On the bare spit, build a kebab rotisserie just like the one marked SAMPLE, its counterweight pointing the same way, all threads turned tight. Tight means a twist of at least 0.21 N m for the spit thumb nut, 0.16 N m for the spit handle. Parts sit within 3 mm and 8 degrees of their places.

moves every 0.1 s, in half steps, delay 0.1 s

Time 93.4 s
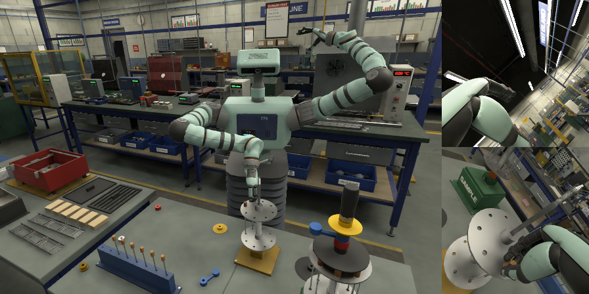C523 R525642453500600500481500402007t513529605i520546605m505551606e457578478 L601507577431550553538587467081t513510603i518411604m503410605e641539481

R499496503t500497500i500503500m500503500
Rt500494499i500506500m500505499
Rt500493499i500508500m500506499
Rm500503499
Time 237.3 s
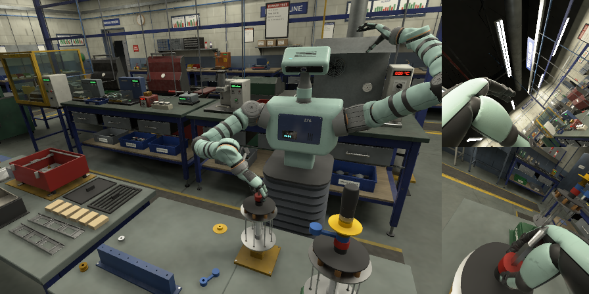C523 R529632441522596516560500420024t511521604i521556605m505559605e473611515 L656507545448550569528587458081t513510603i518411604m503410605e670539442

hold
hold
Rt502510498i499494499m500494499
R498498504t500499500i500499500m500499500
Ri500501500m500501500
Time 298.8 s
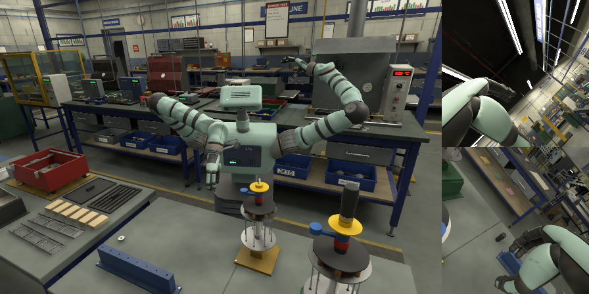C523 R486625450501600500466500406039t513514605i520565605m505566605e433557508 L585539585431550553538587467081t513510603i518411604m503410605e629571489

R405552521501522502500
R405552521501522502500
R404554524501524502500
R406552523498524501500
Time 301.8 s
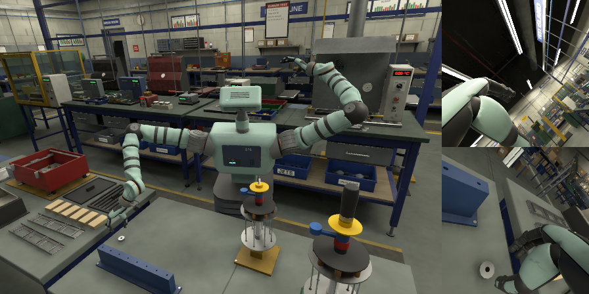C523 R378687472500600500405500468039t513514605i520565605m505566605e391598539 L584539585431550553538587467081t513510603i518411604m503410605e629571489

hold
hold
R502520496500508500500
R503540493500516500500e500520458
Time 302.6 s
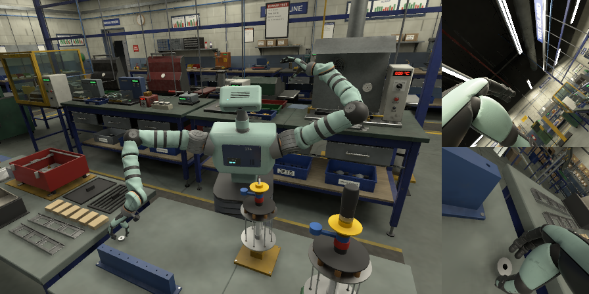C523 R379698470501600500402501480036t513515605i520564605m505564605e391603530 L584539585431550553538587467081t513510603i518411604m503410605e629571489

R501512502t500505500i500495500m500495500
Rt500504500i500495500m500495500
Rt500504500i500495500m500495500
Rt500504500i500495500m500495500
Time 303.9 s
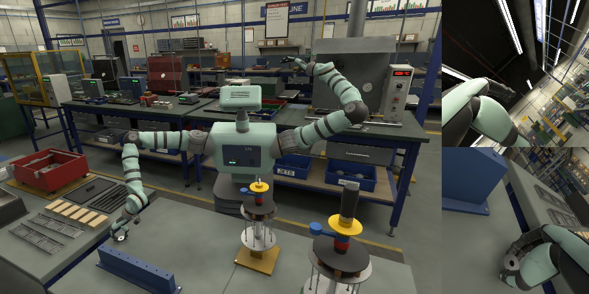C523 R379701470501600500402501480020t513523604i521556605m506557605e392605528 L584539585431550553538587467081t513510603i518411604m503410605e629571489

R506446501
R524436497500490500500
R544436491501476502500
R559442489501468502500
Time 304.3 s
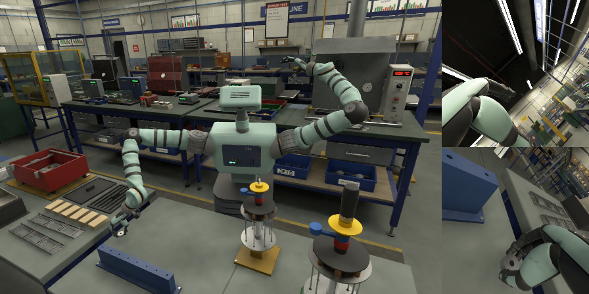C523 R381692470501600499403501477020t513523604i521556605m506556605e391601533 L584539585431550553538587467081t513510603i518411604m503410605e629571489

R568448488500466500500
R571452489499464498500
R572450486500462500500
R572450486502464499500
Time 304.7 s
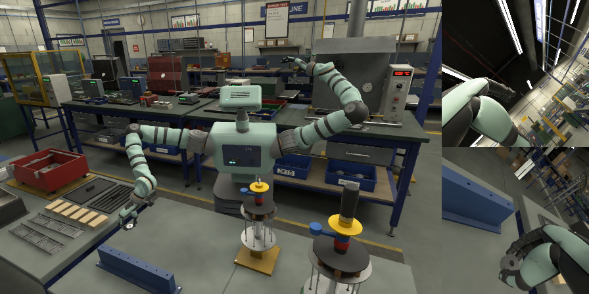C523 R393682467500600499410500456020t513523604i521556605m506556605e391598538 L584539585431550553538587467081t513510603i518411604m503410605e629571489

R573452488501464497500
R572452486499462498500
R570452487500462500500t502515496i498492498e507480493
R570450487500464500500e506482491
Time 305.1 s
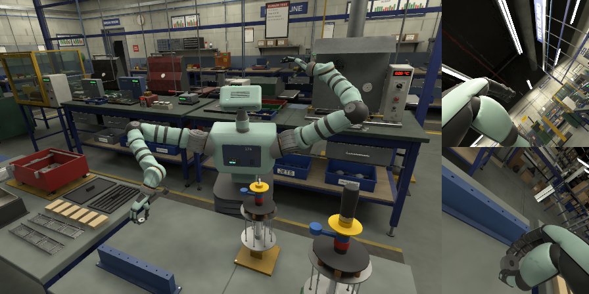C523 R411670464500600500429500430020t513523604i521556605m506556605e392596539 L584539585431550553538587467081t513510603i518411604m503410605e629571489

R573450488500464500500e504488491
R573452488502464499500e505486485
R572450486501462497500e508482483
R570450487499462498500
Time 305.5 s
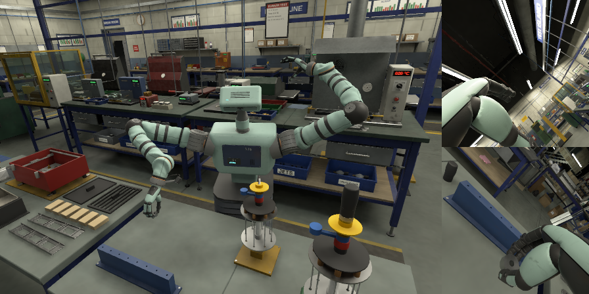C523 R427660461500600500451500413020t514523604i520556605m506556605e393592537 L584539585431550553538587467081t513510603i518411604m503410605e629571489

R570452487499464498500
R570452487500464500500
R573450488500464500500
R573450488499464498500
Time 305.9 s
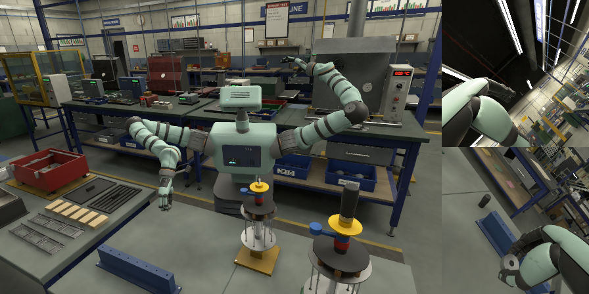C523 R442650458500600500478500403020t514523604i520556605m506556605e395588532 L584539585431550553538587467081t513510603i518411604m503410605e629571489

R570452487501462497500
R570450487502462499500
R570450487499464498500
R570450487499464498500
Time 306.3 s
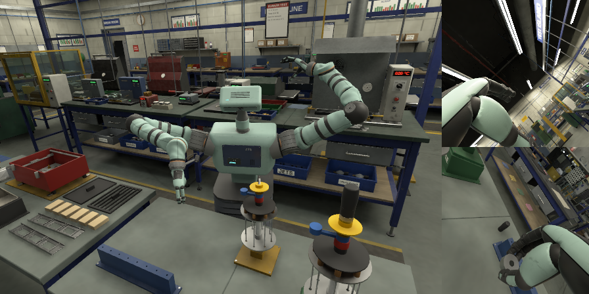C523 R458639455500600501506501400020t514523604i520556605m506556605e399584525 L584539585431550553538587467081t513510603i518411604m503410605e629571489

R570452487499464498500e527476464
R570452487499464498500e530474465
R570450487499464498500
R571450489500462500500
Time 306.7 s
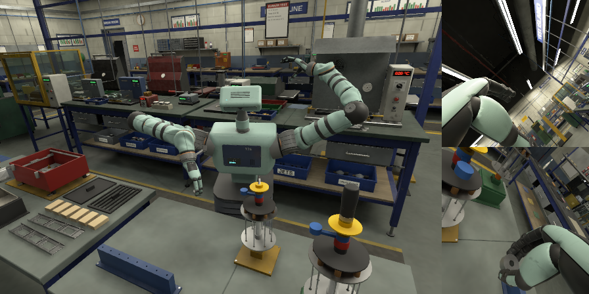C523 R474629451500600500533500406020t514523604i520556605m506556605e406578517 L584539585431550553538587467081t513510603i518411604m503410605e629571489

R569452490500462500500
R568452488499464498500
R570452487499464498500
R570452487499464498500
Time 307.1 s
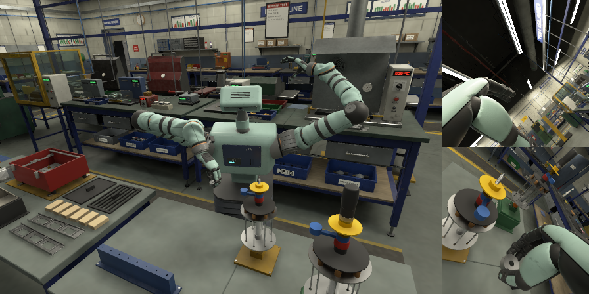C523 R489619448500600500559500419020t514523604i520556605m506556605e414575507 L584539585431550553538587467081t513510603i518411604m503410605e629571489

R568452488499464498500
R569450490499464498500
R569450490499464498500
R568452488499464498500
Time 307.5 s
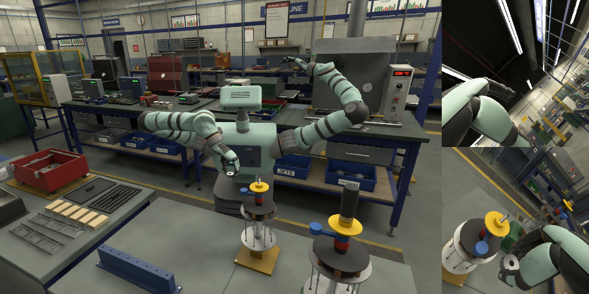C523 R505608445500600500579500438020t514523604i520556605m506556605e424574497 L584539585431550553538587467081t513510603i518411604m503410605e629571489

R568452488499464498500
R568454488499464498500
R565460491499464498500
R551488494500464500500e564532458
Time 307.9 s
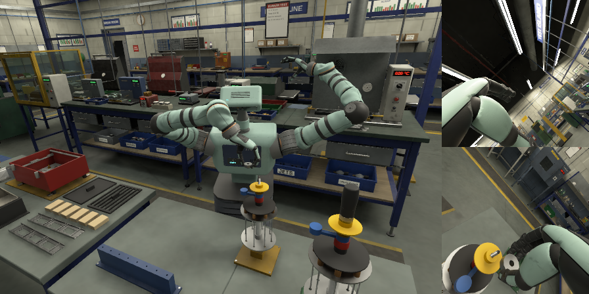C523 R521598442500600500593500463020t514523604i520556605m506556605e440574487 L584539585431550553538587467081t513510603i518411604m503410605e629571489

R531518497500464500500e542554458
R511536498499470498500t501515495m499493498e519552467
R500540500499480498500
R498524504499490498500
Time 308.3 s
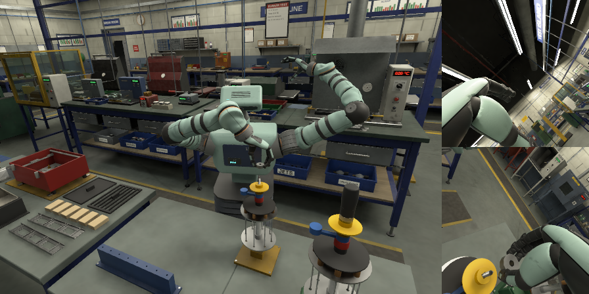C523 R529601441500600501599500489020t514523604i520556605m505556605e450583479 L585540585431550553538587467081t513510603i518411604m503410605e629571489

hold
R499498506
hold
hold
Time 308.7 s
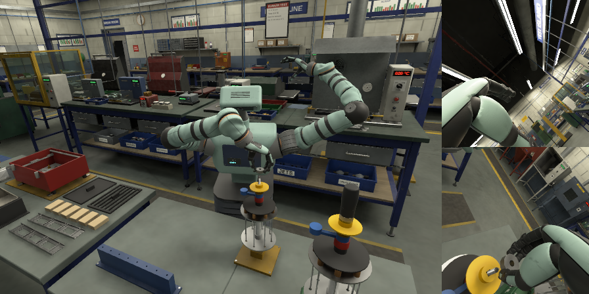C523 R529604441501600500600499493020t514523604i520556605m505556605e449586478 L585539585431550553538587467081t513510603i518411604m503410605e629571489

R497506502499500503500
R496516505
R497520507t500515496
R498518504
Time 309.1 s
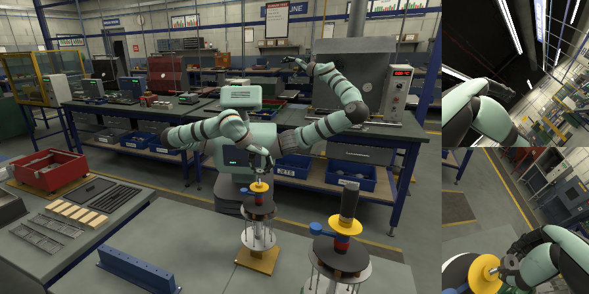C523 R529606441499600500600501493020t514523604i520556605m505556605e448587478 L585539585431550553538587467081t513510603i518411604m503410605e629571489

R498518504
R498518504
R499518503
R499516503
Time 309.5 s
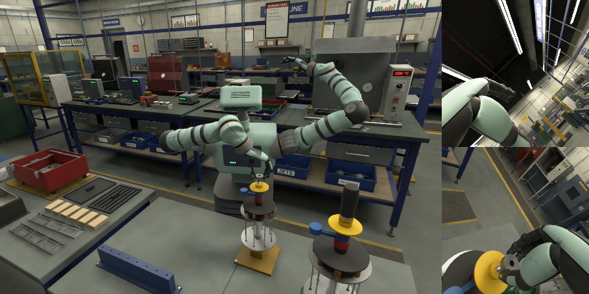C523 R529611441499600500600501493020t513523604i520556605m505556605e447589478 L585539585431550553538587467081t513510603i518411604m503410605e629571489

R498512504
R498508504
hold
R499500503
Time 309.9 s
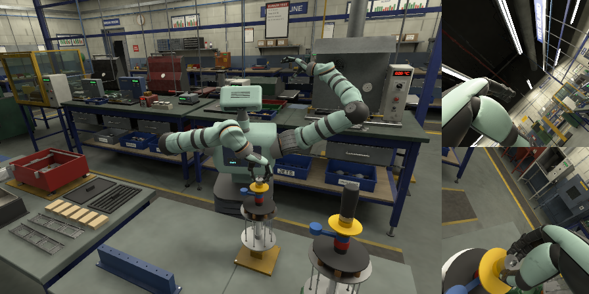C523 R528614441500600500600500493020t513523604i520556605m504556605e446591477 L584539585431550553538587467081t513510603i518411604m503410605e629571489

hold
hold
R498500501500544500500
R498500501499588503500
R498500504498604501500
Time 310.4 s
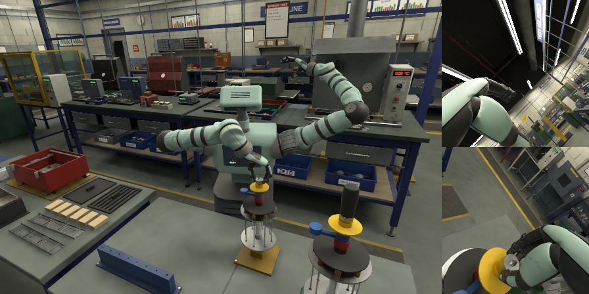C523 R529615441499600500596501470020t513523604i520556605m505556605e444589478 L584539585431550553538587467081t513510603i518411604m503410605e629571489

R498500504500606500500
R497500502500606500500
R497500502497600499500e561412549
R497498502497562499500
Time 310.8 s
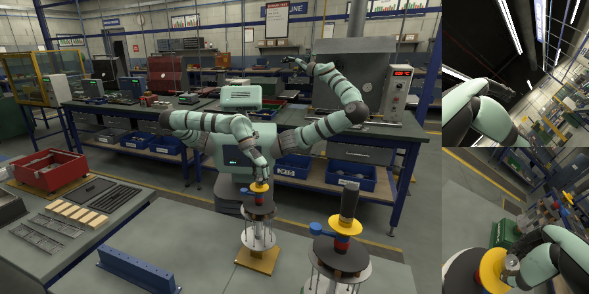C523 R529615441499600501547502411020t512523604i520556605m505556605e447570488 L585539585431550553538587467081t513510603i518411604m503410605e629571489

R496498500498522501500
hold
hold
Rt501511497i500494498m500495499
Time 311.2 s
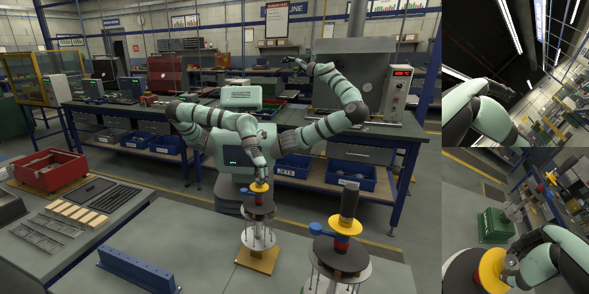C523 R529615441499600501530501405020t512523604i520556605m505556605e453563492 L585539585431550553538587467081t513510603i518411604m503410605e629571489

R497498502t500504499i500498499m500499499
Rt499500500i500501500m500501500
Rt499499500i499501500m500501500
Rt499498500i499502500m500502500
R498496504500494500500t500498500i500502500m500503500
R500496504502456499500t500494500i500506500m500506500
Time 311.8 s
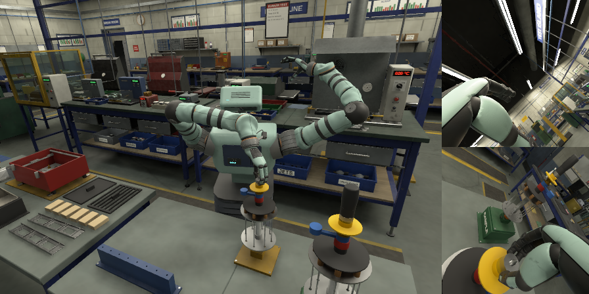C523 R529615441499600501530501404024t512521605i520558605m505557605e453563492 L584539585431550553538587467081t513510603i518411604m503410605e629571489

R500496504502416499500t500493500i500506500m500506500
R496496500499398498500t501495500
R496498500499394498500m501502500
R498498501502394499500
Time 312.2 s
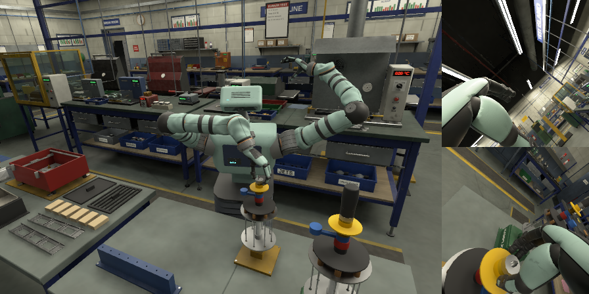C523 R529614442499600500574501432036t512515605i520564605m505564605e444576485 L584539585431550553538587467081t513510603i518411604m503410605e629571489

R499496503502400499500
R499496503501438497500
R499498503501478497500
hold
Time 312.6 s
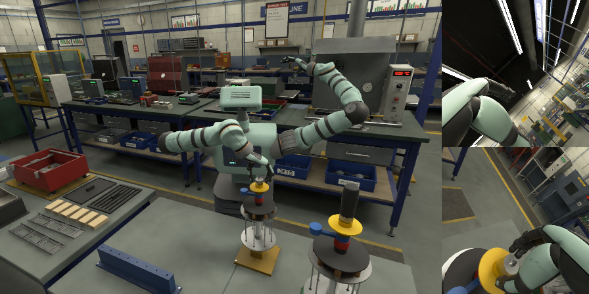C523 R529614441499600500600501492037t513514605i520564605m506564605e446591477 L585539585431550553538587467081t513510603i518411604m503410605e629571489

hold
hold
R499498503
R501498516
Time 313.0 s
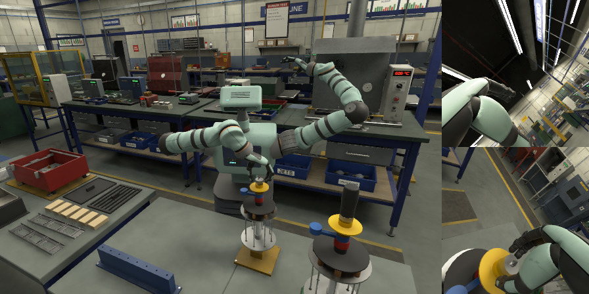C523 R528614441500600500600500493037t513514605i520564605m506564605e446591477 L584539585431550553538587467081t513510603i518411604m503410605e629571489

R503498538
R493496542
R474496526
R472498496500500500500
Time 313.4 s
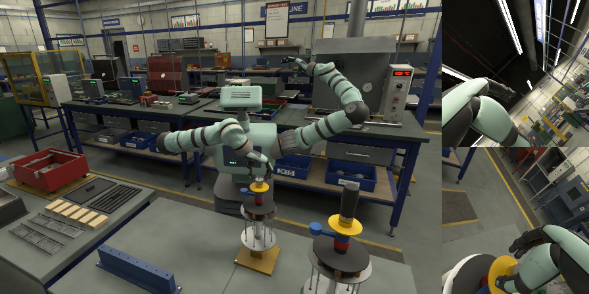C523 R529614447500600500600500493037t513514605i520564605m506564605e443590478 L585539585431550553538587467081t513510603i518411604m503410605e629571489

R485498465e510500496
R494498449e527500490
R492500441
R505498455m498494499
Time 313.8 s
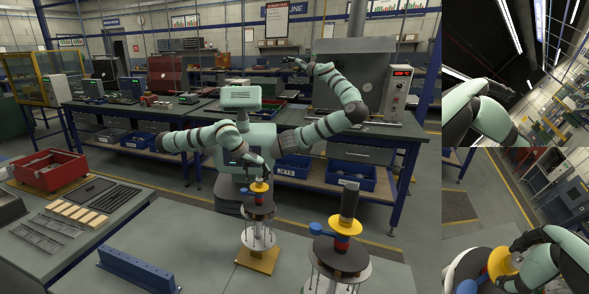C523 R525614442500600500600501494041t513514605i520566605m507570606e443591478 L585540585431550553538587467081t513510603i518411604m503410605e629571489

R538498481i499495500
R548498513
R528496537m501500500
R509494549m501501500
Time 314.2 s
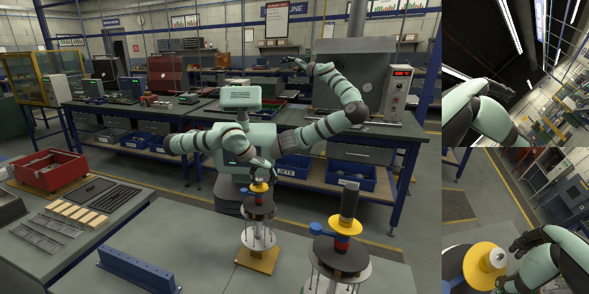C523 R531615436499600501600501493037t513514605i520564605m505564605e451591476 L584539584431550553538587467081t513510603i518411604m503410605e629571489

R506496551
R489496547t507506500
R457496534t506508500
R448498504t501503500
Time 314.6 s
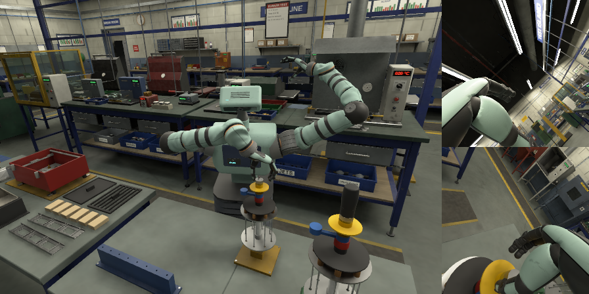C523 R532615446499600499600501493040t512512605i520564605m506565605e446590477 L584539585431550553538587467081t513510603i518411604m503410605e629571489

R469498470t499500500
R487498449
R490500443m498496500
R508500455m498493499
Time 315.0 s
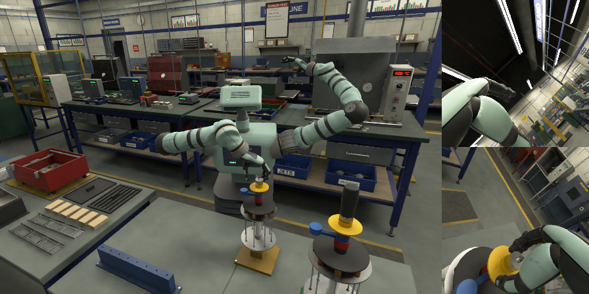C523 R525614442500600500600500494041t513514604i521566606m507570606e443592478 L585539585431550553538587467081t513510603i518411604m503410605e629571489

R541498482m499497500
R548496513m500499500
R525496536m501501500e502488503
R506496548e482484509
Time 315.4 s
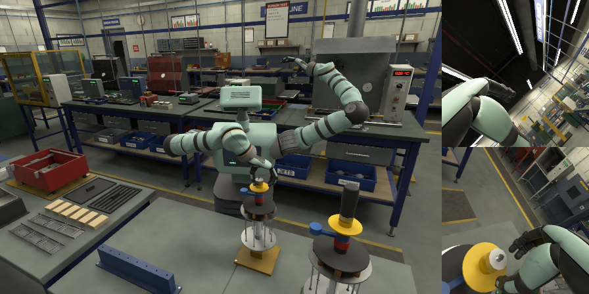C523 R532615436499600501600501493037t513514604i520564605m505564605e452592475 L584539584431550553538587467081t513510603i518411604m503410605e629571489

R506496551m500501500e481492507
R489496547t507506500
R456498532t506508500
R448496504t502503500
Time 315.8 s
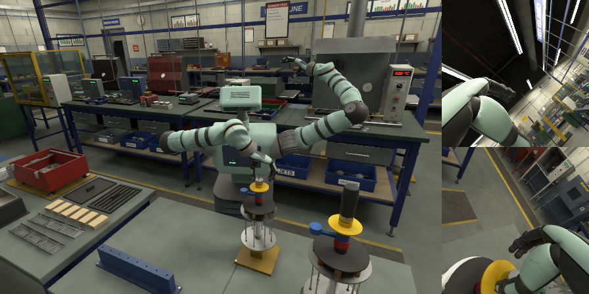C523 R532615446499600499600501493040t512512604i520564605m505565605e446590478 L584540585431550553538587467081t513510603i518411604m503410605e629571489

R470498471t499500500
R488498451t499499500
R490498443m499496499
R507500454m499493499
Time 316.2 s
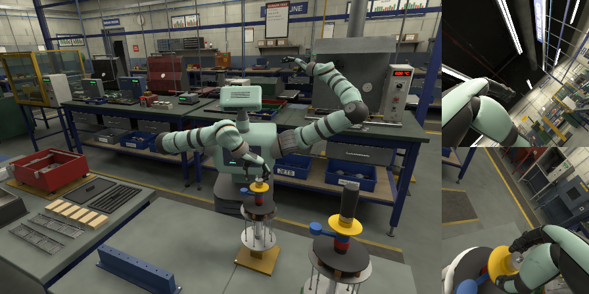C523 R525615442500600500600500494041t513514604i520566606m506570606e443591478 L585539585431550553538587467081t513510603i518411604m503410605e629571489

R540500480m500498499
R548498513
R526496538m500501500
R507494550
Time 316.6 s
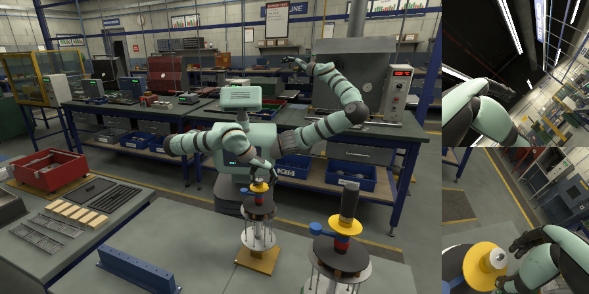C523 R532615436499600501600501493037t513514604i520564605m505564605e451592476 L584539584431550553538587467081t513510603i518411604m503410605e629571489

R506494551e480486510
R488496545t506506500e475492509
R456498532t505508500e452500513
R448498504t501503500e457508510
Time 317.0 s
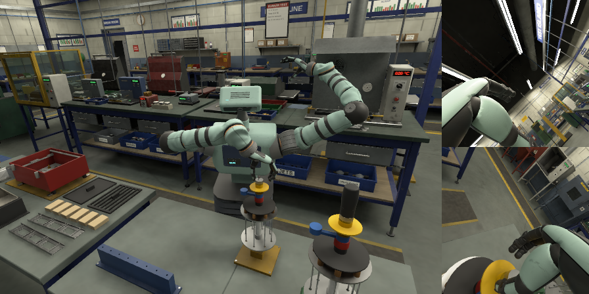C523 R532615446499600499600501493040t512512604i520564605m505565605e446589478 L584539585431550553538587467081t513510603i518411604m503410605e629571489

R469498470
R487498449t499499500
R490498443m499496500
R506500456m499493499
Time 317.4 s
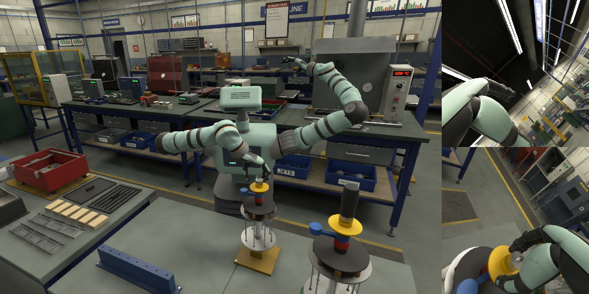C523 R525615442500600500600500494041t513515604i521566606m506570606e443591478 L585539585431550553538587467081t513510603i518411604m503410605e629571489

R541498482m500497500
R548496513m500499500
R527496535m500501500
R508496547
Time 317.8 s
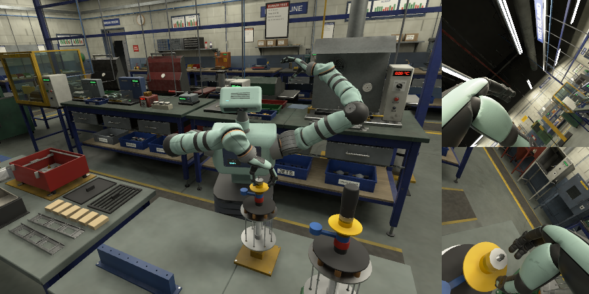C523 R531615437499600501600501493037t513514604i520564605m505564605e451591476 L584539584431550553538587467081t513510603i518411604m503410605e629571489

R506496551
R489496547t507506500
R456496535t506508500e449494517
R447498505t502503500e456500513
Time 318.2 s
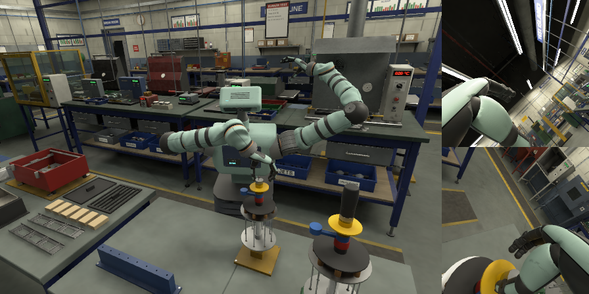C523 R532615446499600499600501493040t512512604i520564605m505565605e446590477 L584539585431550553538587467081t513510603i518411604m503410605e629571489

R469498470t500501500e496510498
R489500448t499499500
R491498440
R505500455m499493499
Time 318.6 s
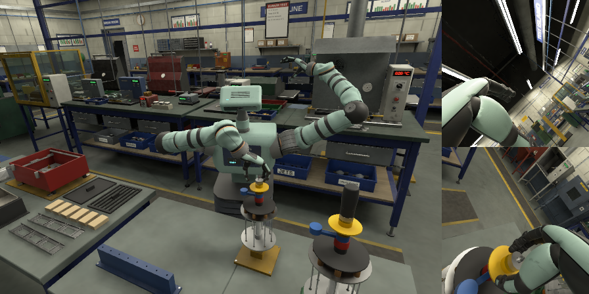C523 R525615442500600500600500494040t514515604i521566605m506570606e443591478 L585539585431550553538587467081t513510603i518411604m503410605e629571489

R539498483m500498500
R549496514
R526496538
R506496548
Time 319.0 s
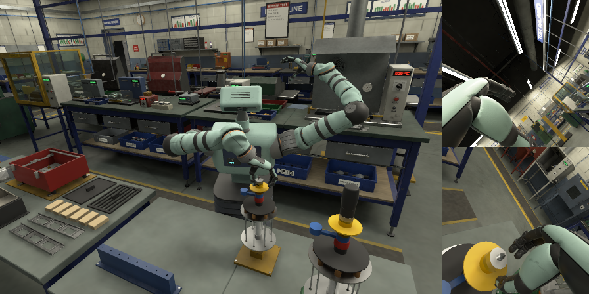C523 R531615437499600501600501493038t513514604i520564605m505564605e451591476 L584539584431550553538587467081t513510603i518411604m503410605e629571489

R506496551
R497496542t506506501
R481496523t505508500
R473496498t501503500
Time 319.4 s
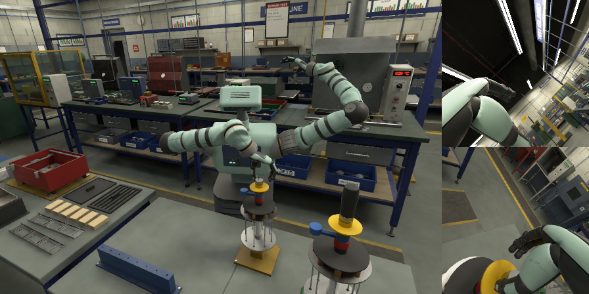C523 R532615446499600500600501493040t512512604i520564605m506564605e447590477 L584539585431550553538587467081t513510603i518411604m503410605e629571489

R480498472t499500500
R490498469t499499500
hold
hold
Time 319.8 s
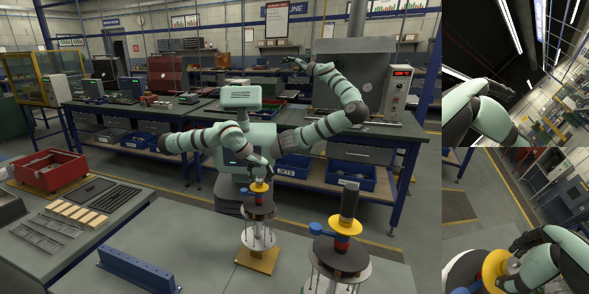C523 R529615442500600500600500493037t513515605i520564605m506564605e446591477 L584539585431550553538587467081t513510603i518411604m503410605e629571489

hold
hold
R498498501
R498498504
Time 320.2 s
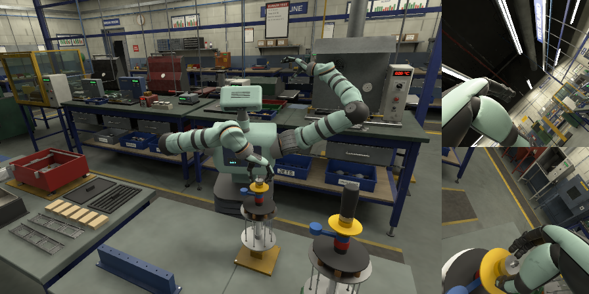C523 R529615442499600500600501493037t513514605i520564605m506564605e446591477 L585539585431550553538587467081t513510603i518411604m503410605e629571489

R500498526
R499496543e480488510
R483494534
R471494513
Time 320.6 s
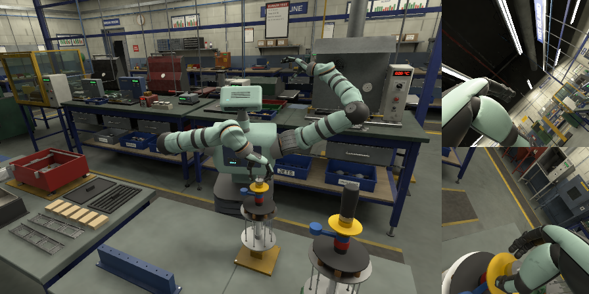C523 R529615446499600500600501493037t513514605i520564605m506564605e443590478 L585539585431550553538587467081t513510603i518411604m503410605e629571489

R477498481
R490498454
R493498443
R494500445m498493499
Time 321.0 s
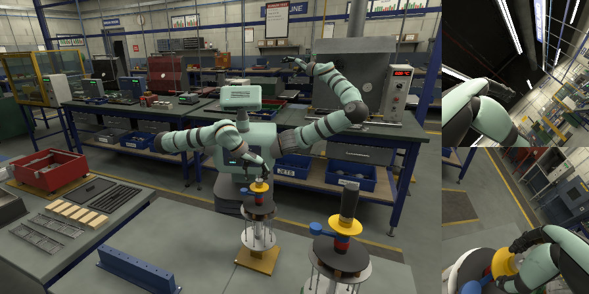C523 R525615443500600500600500494040t513514605i520564605m507571606e442591478 L584539585431550553538587467081t513510603i518411604m503410605e629571489

R521500466
R550498497i499495500m500499500
R540496527i500499500
R517496546
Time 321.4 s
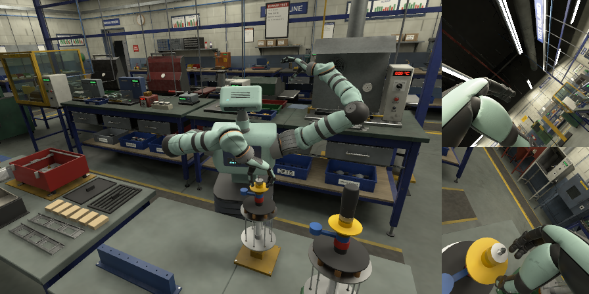C523 R530615435500600501600501493037t513514604i520564605m505564605e451592476 L584539584431550553538587467081t513510603i518411604m503410605e629571489

R504496549
R500496549e479490508
R473496540t506507500e461494513
R445496522e448500515
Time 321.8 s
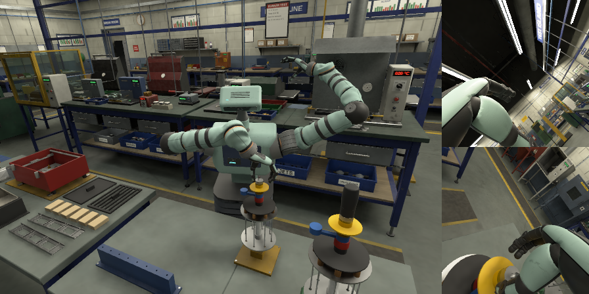C523 R532615445500600500600500493041t511510605i520564605m506564605e447590477 L584539585431550553538587467081t513510603i518411604m503410605e629571489

R457498487t501501500
R480498456
R491500444t499500500
R493500443
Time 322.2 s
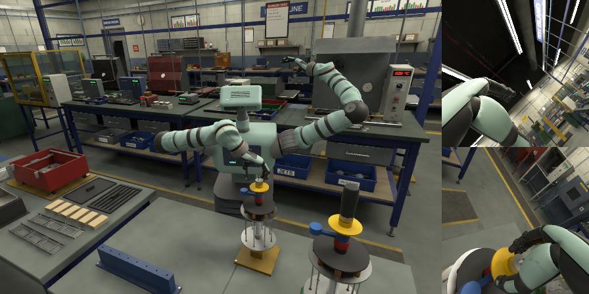C523 R525615443500600500600500494040t513514604i520564605m507570606e442591478 L584539585431550553538587467081t513510603i518411604m503410605e629571489

R521500466m499495499
R550498497i498495499m499499499
R540496527i499499500
R514496545m500501500
